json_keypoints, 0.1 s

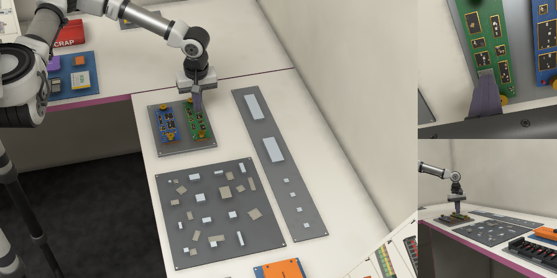R 688 164 35, 0 0 -100, -100 8 0, 0. Base. Camera 389 -861 1018, 21 65 -73, 95 -31 0
{"arm": {"points": [687.9, 163.9, 155.4, 697.7, 162.7, 35.4, 677.7, 164.3, 35.4]}, "base": [0.0, 0.0, 0.000]}

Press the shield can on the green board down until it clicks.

{"arm": {"points": [687.7, 163.2, 151.3, 697.5, 161.8, 31.2, 677.2, 163.4, 31.3]}}
